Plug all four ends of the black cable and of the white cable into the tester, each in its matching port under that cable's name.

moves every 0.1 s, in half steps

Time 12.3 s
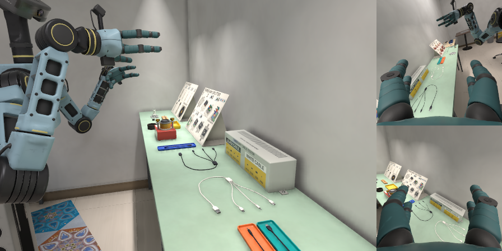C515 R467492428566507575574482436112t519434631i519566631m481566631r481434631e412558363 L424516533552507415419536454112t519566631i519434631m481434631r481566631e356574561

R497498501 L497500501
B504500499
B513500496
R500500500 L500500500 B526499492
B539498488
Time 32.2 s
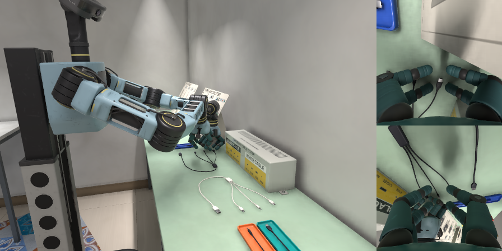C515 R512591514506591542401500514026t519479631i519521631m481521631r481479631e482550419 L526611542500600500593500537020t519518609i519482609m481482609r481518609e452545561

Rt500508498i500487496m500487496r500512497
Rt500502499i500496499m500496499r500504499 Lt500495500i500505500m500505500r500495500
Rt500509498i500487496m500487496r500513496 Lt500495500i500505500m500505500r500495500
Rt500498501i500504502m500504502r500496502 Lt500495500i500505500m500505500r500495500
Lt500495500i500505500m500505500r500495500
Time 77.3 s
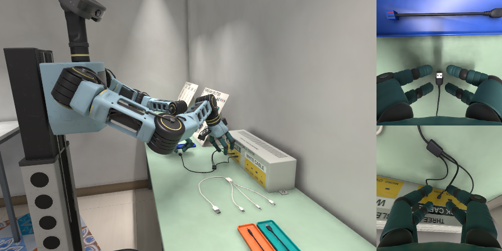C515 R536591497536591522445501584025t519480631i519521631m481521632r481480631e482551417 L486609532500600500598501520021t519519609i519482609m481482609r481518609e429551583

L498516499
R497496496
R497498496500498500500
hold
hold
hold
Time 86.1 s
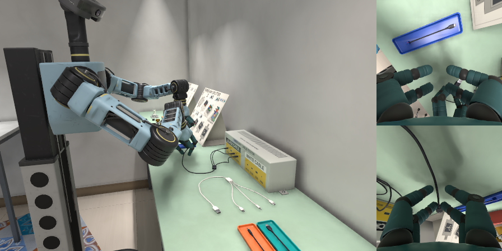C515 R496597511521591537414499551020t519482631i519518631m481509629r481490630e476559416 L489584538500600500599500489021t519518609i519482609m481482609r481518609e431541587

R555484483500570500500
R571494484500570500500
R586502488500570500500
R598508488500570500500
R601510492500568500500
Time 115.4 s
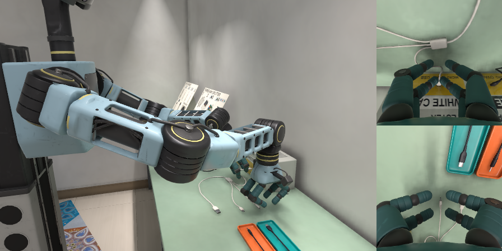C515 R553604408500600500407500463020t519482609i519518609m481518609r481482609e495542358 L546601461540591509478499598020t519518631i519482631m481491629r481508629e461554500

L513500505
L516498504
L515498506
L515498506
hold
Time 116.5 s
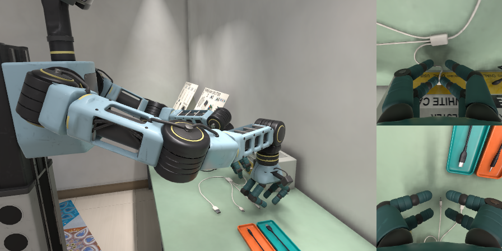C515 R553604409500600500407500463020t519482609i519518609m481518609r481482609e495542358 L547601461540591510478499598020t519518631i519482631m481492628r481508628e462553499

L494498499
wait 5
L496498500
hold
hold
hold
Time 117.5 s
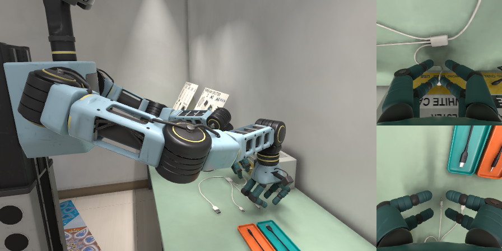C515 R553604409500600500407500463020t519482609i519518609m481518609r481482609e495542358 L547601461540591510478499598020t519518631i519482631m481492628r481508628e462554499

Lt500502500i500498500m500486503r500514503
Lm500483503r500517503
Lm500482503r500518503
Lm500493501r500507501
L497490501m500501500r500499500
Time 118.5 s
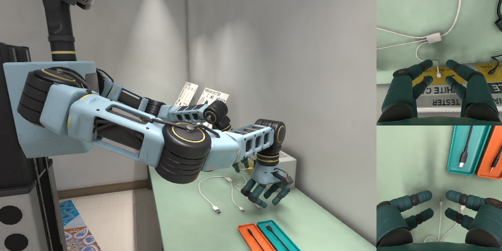C515 R553605409500600500407500463020t519482609i519518609m481518609r481482609e495542358 L545594462541591503493499600024t519520631i519480631m481479631r481521631e461553504

R487542507 L485468519500552500500
R489542503 L489474517500544500500
R493530501 L491482511500530500500
hold
R498506499
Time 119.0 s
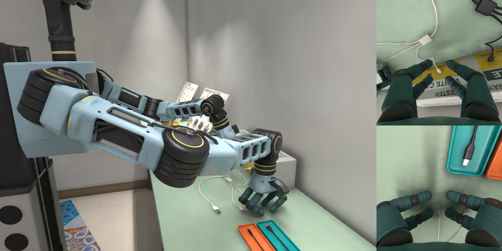C515 R552611409500600500407500463020t519482609i519518609m481518609r481482609e494545359 L543590464541591494518499598024t519520631i519480631m481479631r481520631e458551511

hold
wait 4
L500500500
hold
hold
hold
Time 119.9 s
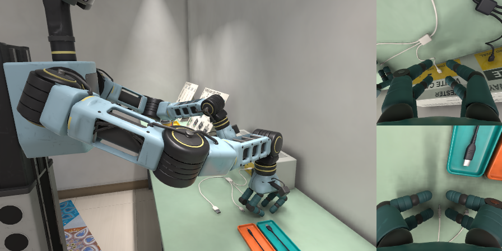C515 R552612409500600500407500463020t519482609i519518609m481518609r481482609e494545359 L543591464541591493518499598024t519520631i519480631m481479631r481520631e458551511

Rt500505500i500495500m500495500r500505500 Lt500499500i500502500m500501500r500498500
Lt500496499i500507498m500507498r500493498
Rt500505500i500495500m500495500r500505500 Lt500499500i500501500m500501500r500499500
Rt500505500i500495500m500495500r500505500 Lt500496499i500507498m500507498r500493498
Rt500505500i500495500m500495500r500505500 Lt500500501i500498501m500499501r500501501
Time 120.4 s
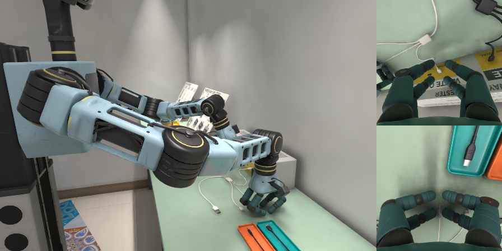C515 R552612409500600500407500463007t519489609i519512609m481511609r481488609e494545359 L543591464541591493518499598016t519517631i519485630m481484630r481515630e458551511

Rt500505500i500495500m500495500r500505500
Rt500505500i500495500m500495500r500505500 Li500497501r500503501
Rt500505500i500495500m500495500r500505500
Rt500501499i500498498m500498498r500502498 L497500498500502500500
Ri500499498m500498498 L494502485500512500500
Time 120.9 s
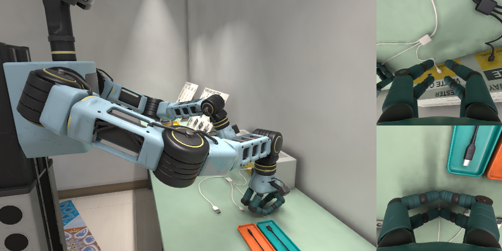C515 R552611409500600500407500463000t519494609i519507609m481507609r481493609e494545359 L543591464541591493518499598020t519518632i519483631m481482631r481518631e458551511

R497496501r500501498 L491504470498526499500
R497494501 L487508449498544499500
R497490501m500499499 L484510434498560499500
R496482500 L484512422500570500500
R490472501 L484512418500572500500
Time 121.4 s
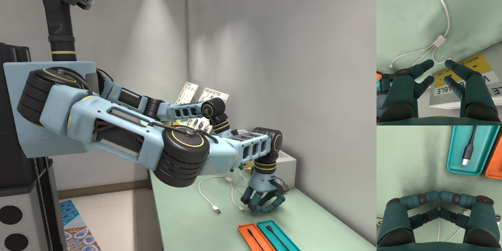C515 R552610409500600500407500463000t519493608i519507608m481506609r481493608e495544358 L541593453536591480551499586020t519518632i519482631m481482631r481518631e459552509

R477464501 L486512414498574499500
R462460499500502500500 L486512414498574499500
R458466497500504500500 L486514414498574499500
R463474496 L487514413498572499500
L494520416498562499500
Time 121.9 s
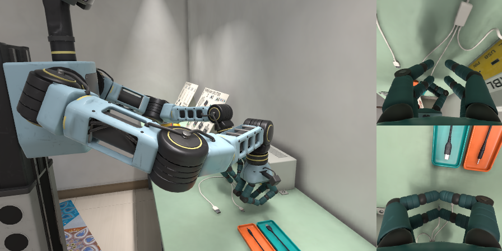C515 R545603409501600500406501465000t519493608i519507608m481506608r481493608e494543352 L538596435521591464586500550020t519518632i519482631m481482631r481518631e463550500

L500526422498548499500
R495496502 L504530436498530499500
L507530451
L505520471
hold
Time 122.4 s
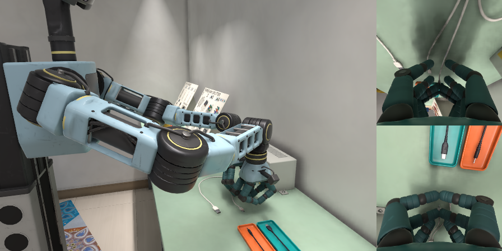C515 R545603409500600500406500465000t519493608i519507608m481506608r481493608e494543351 L539601423514591460594500535020t519518632i519482631m481482631r481518631e467548487

L499502497
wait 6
L496498503
hold
hold
hold
L499498497500502500500
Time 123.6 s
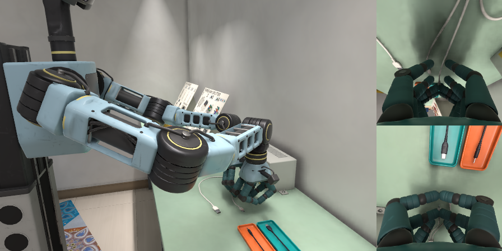C515 R545603409500600500406500465000t519493608i519507608m481506608r481493608e494543352 L540602423515591460594500535020t519518632i519482631m481482631r481518631e467548487

L501500494
L503500490
L500500491500502500500
hold
hold
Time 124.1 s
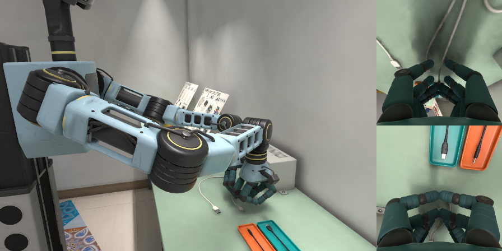C515 R545603409500600500406500465000t519493608i519507608m481506608r481493608e494543352 L540602422514591460594500533020t519518632i519482631m481482631r481518631e467547484

L497498501
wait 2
Lm500508500r500492500
Lm500515495r500485495
Lt500500499m500515494r500485494
Lm500513494r500487494
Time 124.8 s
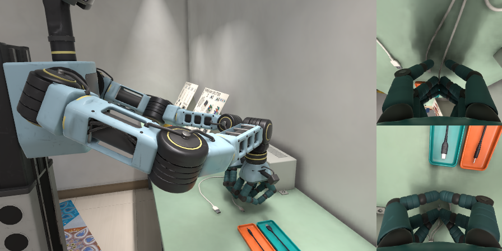C515 R545603409500600500406500465000t519493608i519507608m481506608r481493608e494543352 L540602421514591460594500533019t519518631i519482631m481492629r481509629e467547484

Lm500514493r500486493
Lm500514493r500486493
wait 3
Rt500499500i500500499m500500499r500500499
Rt500495500i500505500m500505500r500496500
Rt500491501i500509501m500510501r500491501
Rt500491501i500510501m500511501r500490501
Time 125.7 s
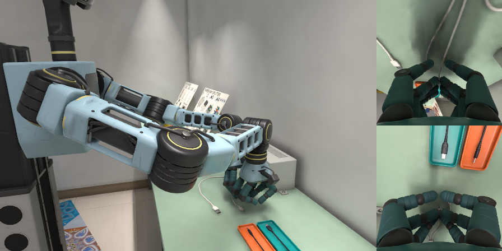C515 R545603409500600500406500465006t519488608i519511608m481510609r481490608e494543351 L540602421514591460594500533020t519518631i519482631m481492629r481508629e467547484

hold
Rt500497500
hold
hold
R498492499
R500482496
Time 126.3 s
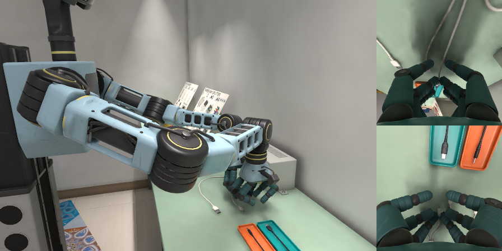C515 R545603409500600500406500465020t519482609i519518609m481518609r481482609e494543351 L540602422514591460594500533020t519518631i519482631m481492629r481508629e467547484

R494470490
R483466486
R470478488 L494496506500494500500
R464506491499502502500 L490492510500482500500
R463528497499502502500 L485488519500466500500
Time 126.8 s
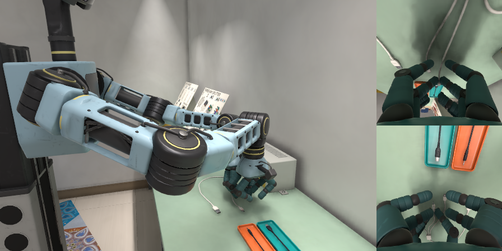C515 R542599407501600500406501465020t519482609i519518609m481518609r481482609e493542347 L540602422515591461593500536020t519518631i519482631m481492629r481508629e467548485

R470536501 L479484525500450500500e482526549
R480526503 L476480530500438500500e479528550
R488514500 L476480530500432500500
L477478529500430500500
L478478527500430500500
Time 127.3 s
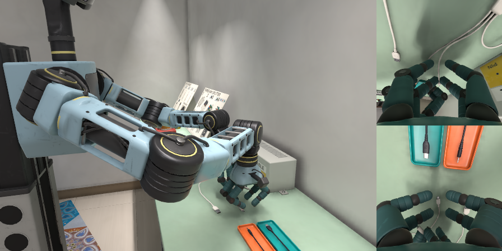C515 R538604407500600500406500466020t519482609i519518609m481518609r481482609e491544346 L536598428530591470571500570020t519518631i519482631m481492629r481508629e463553495

L484480525500430500500
L492486527500430500500
L502494529500430500500
L512500532500430500500
L522506535500430500500
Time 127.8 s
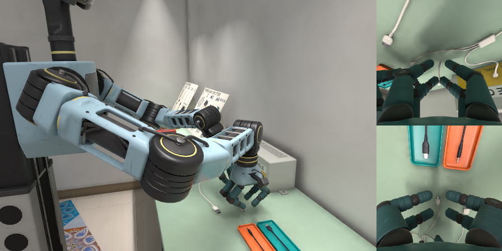C515 R538604407500600500406500466020t519482609i519518609m481518609r481482609e491544346 L536596433540591487530500595020t519518631i519482631m481492629r481508629e462555496

L526508535500430500500
L531510535500432500500
L531510531500436500500
L533514527502450501500e518478464
L534520521500468500500e518474471
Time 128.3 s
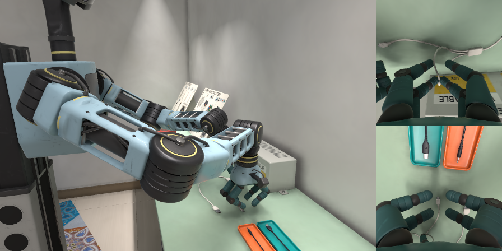C515 R538604407500600500406500466020t519482609i519518609m481518609r481482609e491544346 L542598440541591506485500599020t519518631i519482631m481492629r481508629e464553489

L530520516
L517514510
hold
L499500502501500498500
hold
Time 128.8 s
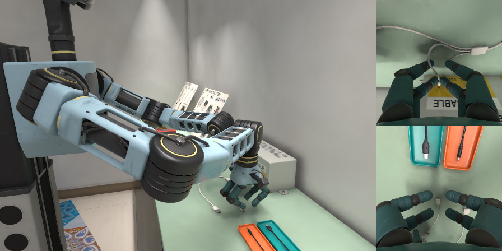C515 R538604407500600500406500466020t519482609i519518609m481518609r481482609e491544346 L546601442541591509478500598020t519518631i519482631m481492629r481508629e465551487

hold
hold
hold
L502498501499502502500
L506498501
L510498503
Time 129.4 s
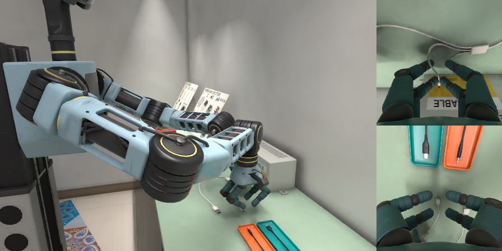C515 R538604406500600500406500466020t519482609i519518609m481518609r481482609e491544346 L547601442540591509479500598020t519518631i519482631m481492629r481508629e465550486

L510498503499500502500
L507498504
hold
hold
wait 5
L499500502
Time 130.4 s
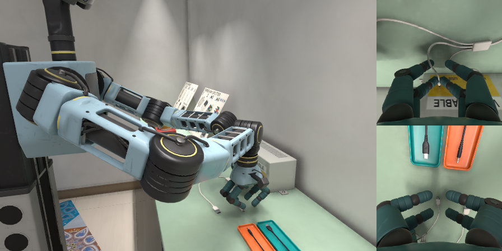C515 R538604406500600500406500466020t519482609i519518609m481518609r481482609e491544346 L548601442539592509479500598020t519518631i519482631m481492629r481508629e466549485

L501500503
L504500505
L506498506
L508498507
L509498505
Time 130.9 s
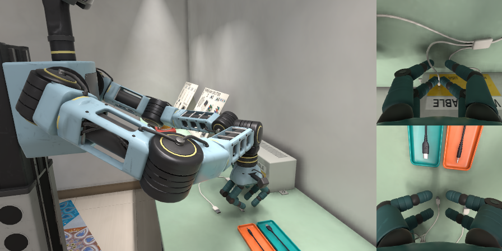C515 R538604406500600500406500466020t519482609i519518609m481518609r481482609e491544346 L549601443539592509479500598020t519518631i519482631m481492629r481508629e466549484

L509500505
R499500502 L510500506
L512500507
L514498508e508482493
L514498508e510478494
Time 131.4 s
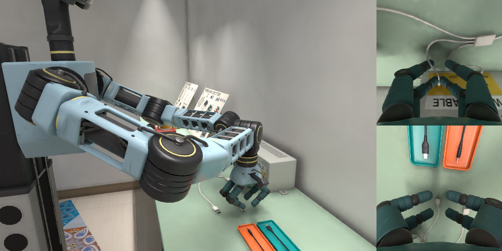C515 R538604406500600500406500466020t519482609i519518609m481518609r481482609e491544346 L551601443539592509479500598020t519518631i519482631m481492629r481508629e467547483

L510498506
hold
hold
L506500506
hold
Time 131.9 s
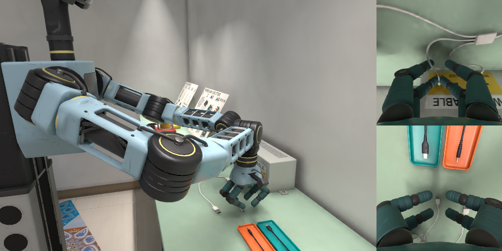C515 R538604406500600500406500466020t519482609i519518609m481518609r481482609e491544346 L552601443539592509479500598020t519518631i519482631m481492629r481508629e468546483

hold
L501500503
L497498501
L496498500
L493498501
hold
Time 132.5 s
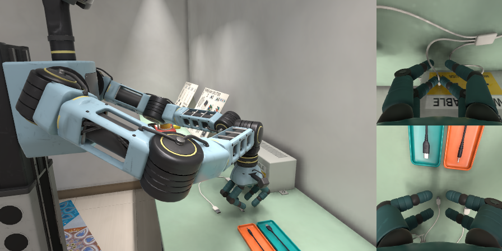C515 R538604407500600500406500466020t519482609i519518609m481518609r481482609e491544346 L551601443539591509479500598020t519518631i519482631m481492629r481508629e468546484

hold
hold
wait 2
Lt500502500i500497499m500493501r500508501
Li500497500m500484503r500516503
Lm500482503r500518503
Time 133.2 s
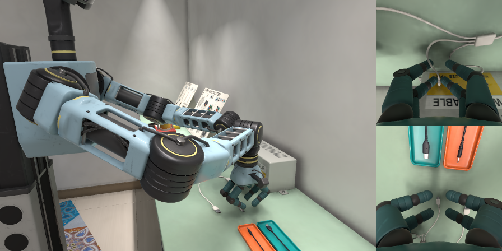C515 R538604407500600500406500466020t519482609i519518609m481518609r481482609e491544346 L551601443539592509479500598023t519519631i519481631m481487630r481513630e468546484

Lm500490501r500510501
L497496501m500498500r500501500
L495484502m500503500
L492470502500504500500
L486462508500520500500
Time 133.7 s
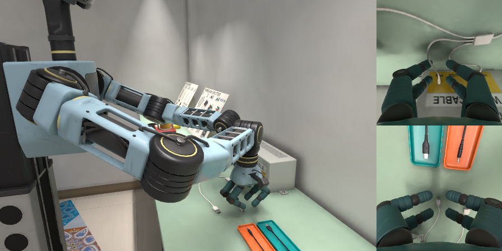C515 R538604406500600500406500466020t519482609i519518609m481518609r481482609e491544346 L551600443539592509479500598024t519520631i519480631m481479631r481521631e468546485

R497502501 L483460514500538500500r500499500
R500518504500498500500 L484462521500550500500
R501538507500496500500 L486464522500554500500
R501544507 L488470518500548500500
R500538504 L490478513500538500500
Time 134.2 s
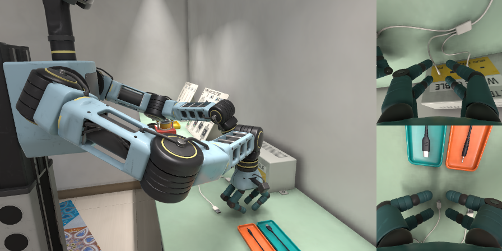C515 R538607407499600500406499465020t519482609i519518609m481518609r481482609e491546347 L548593446541591498506500600024t519520631i519480631m481480631r481520631e466546496

R498522503 L491488509
hold
L496496503
hold
hold
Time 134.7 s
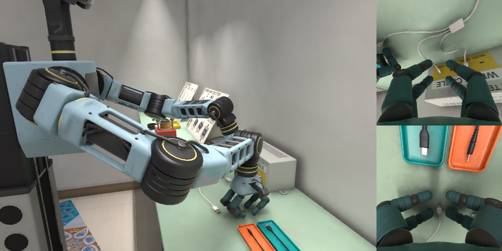C515 R538611408500600500407500464020t519482609i519518609m481518609r481482609e491547348 L548591447540591493519499598024t519520631i519480631m481480631r481520631e466545499

hold
Rt500505500i500495500m500495500r500505500 Li500501499m500501499
Lt500497499i500507498m500508498r500494498
Rt500505500i500495500m500495500r500505500 Lt500498500i500502500m500502500r500498500
Rt500505500i500495500m500495500r500505500 Lt500495499i500508498m500508498r500492498
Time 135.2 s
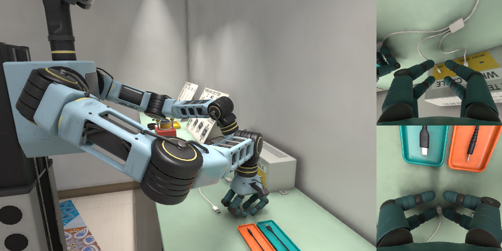C515 R538611408500600500407500464011t519487609i519514609m481514609r481487609e491547348 L548591447540591493519500598019t519518630i519483630m481484630r481517630e466545499

Rt500505500i500495500m500495500r500505500 L497500501t500501501i500499501m500499501r500502501
Rt500505500i500495500m500495500r500505500 Lt500501501m500498501r500501501
Rt500505500i500495500m500495500r500505500 Lm500496501r500503501
Rt500504500i500495500m500500499r500499500
Rt500501499i500499499m500498498r500502498 L496498500500502500500
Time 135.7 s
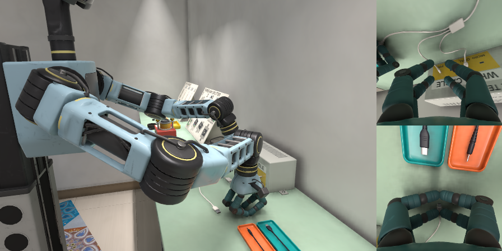C515 R538611408500600500407500464000t519494609i519507610m481509609r481492609e491547348 L547591447540591493519500598020t519518631i519483631m481482631r481518631e466545499

R498498499t500501498i500498498m500496498r500503498 L488502493498512499500
R498494499i500498498 L477506483498526499500
R497484501t500502499 L462510470498544499500
R497474505500498500500 L452512459498556499500
R501466510500490500500 L444514453498566499500
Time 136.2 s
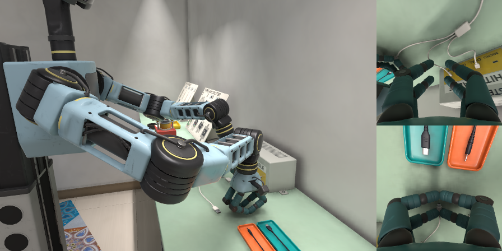C515 R538609408500600500407500464000t519494608i519507609m481508609r481492609e491546348 L542592442537591483541500591020t519518631i519483631m481482631r481518631e464547502

R506464515500480500500 L443516450498568499500
R510466519500472500500 L444516448498570499500
R512470520500468500500 L449518447498568499500
R509476517500472500500 L459524445498560499500
R507484513499478497500 L475530447498546499500
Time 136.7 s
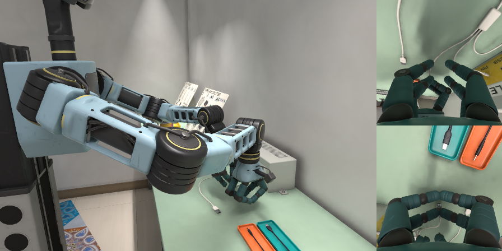C515 R540603411499600500415499447000t519494609i519507609m481508609r481492609e493543350 L532597431527591468577500563020t519518631i519483631m481482631r481518631e463550503

R503490506 L492532452498528499500
Rt500501499 L505530462500514500500
R499498502500498500500 L507520474
hold
Rt500500499 L501502498
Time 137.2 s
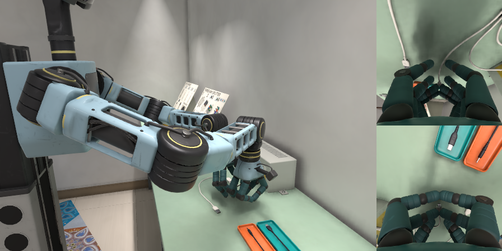C515 R541602412500600500417500444000t519494608i519507609m481508609r481492609e494543351 L532601424523591465583500556020t519518631i519483631m481482631r481518631e464551496

hold
hold
R497498501t500501500
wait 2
L500500496
L503500490
R497498501 L506500490
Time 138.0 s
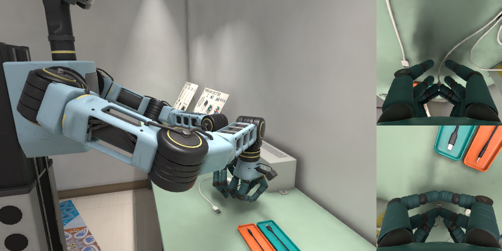C515 R541602412500600500417500444000t519494609i519507609m481508609r481492609e494543351 L533602424523591465583500556020t519518631i519483631m481482631r481518631e464550496

L505498491
hold
hold
hold
hold
Rt500502499i500498499 L497500501m500514496r500487496
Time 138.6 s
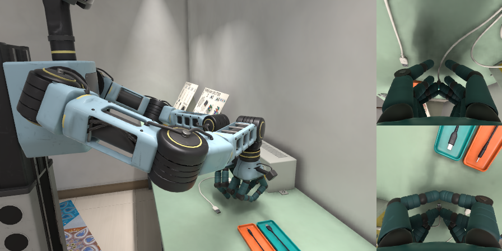C515 R541602412500600500417500444000t519494609i519507609m481508609r481492609e494543351 L534602422523591465583500556020t519518631i519483631m481482631r481518631e465550494

Lm500515495r500486495
Lm500514495r500486495
Rt500501499 Lm500513494r500488496
Lm500514493r500487495
hold
Lr500488494
Ri500499498
Ri500499498
Ri500499499
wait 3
Rt500499500i500499500m500498499r500502499
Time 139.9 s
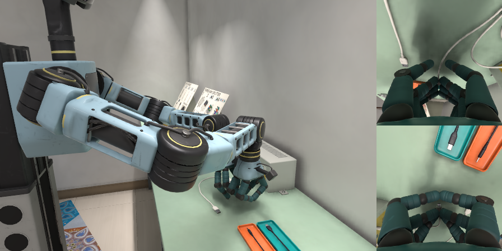C515 R541602412500600500417500444000t519494608i519507608m481508609r481492609e494543351 L534602422523591465583500556020t519518631i519483631m481491629r481508628e465550494

Rt500494500i500504500m500503499r500498499
Rt500489501i500509501m500508500r500492500
Rt500489500i500511500m500510500r500490500
Rt500494500i500507500
Ri500504500
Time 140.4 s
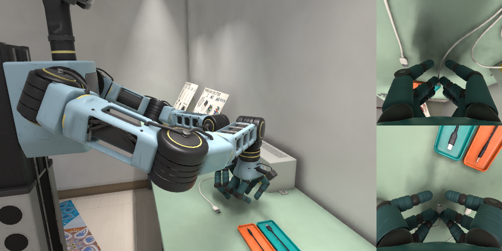C515 R541602412500600500417500444019t519482609i519517609m481517609r481483609e494543351 L534602422523591465583500556020t519518631i519483631m481491629r481508628e465550494

hold
hold
R498492499
R501480494
R494468490500502500500
R480460487500506500500
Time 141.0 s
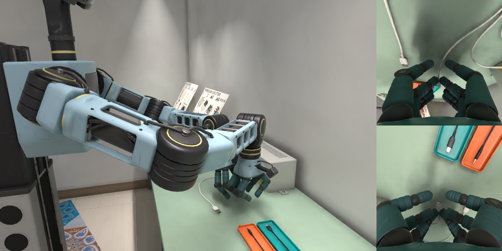C515 R541600411500600500417500444020t519482609i519518609m481518609r481482609e494542350 L534602422523591465583500556020t519518631i519483631m481491629r481508628e465550494

R459466487500510500500 L495496509500494500500
R440478489500516500500 L492492523500484500500
R427498491499518502500 L487488541500468500500
R423516494499522502500 L481482558498452499500
R427528496499522502500 L479478571500440500500
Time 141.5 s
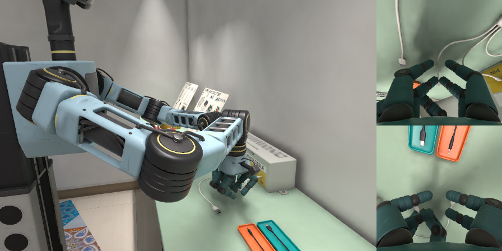C515 R531597409501600500412501453020t519482609i519518609m481518609r481482609e491542343 L532600427528591469574500567020t519518631i519483631m481491629r481508628e463551499

R434534495499522502500 L481476576500434500500
R443532496499518502500 L483478575500434500500
R454526497499514502500 L486480575500432500500
R469518499500510500500 L495486579500432500500
R482508499 L509494587500432500500
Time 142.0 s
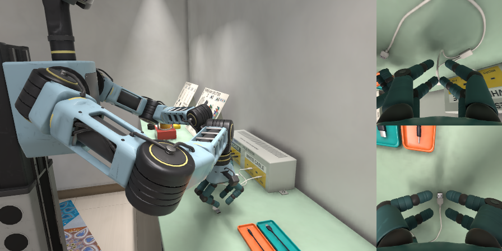C515 R520603408500600500406500465020t519482609i519518609m481518609r481482609e487545339 L530596445540590486532500595020t519518631i519483631m481491629r481508628e458553509

L521504594502432501500
L530510599503432499500
R497500501 L533512596503434499500
L536514588501438498500
L536516570500450500500
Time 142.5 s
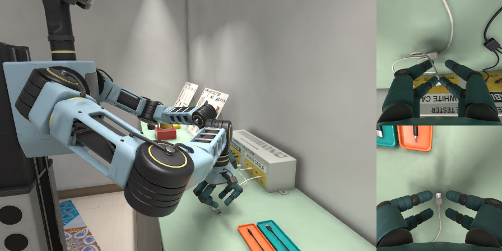C515 R519603408500600500406500465020t519482609i519518609m481518609r481482609e487546338 L537598464542591505487500599020t519518631i519483631m481491629r481508628e456554512

L536522550
L529522530
L517514514501496498500
hold
hold
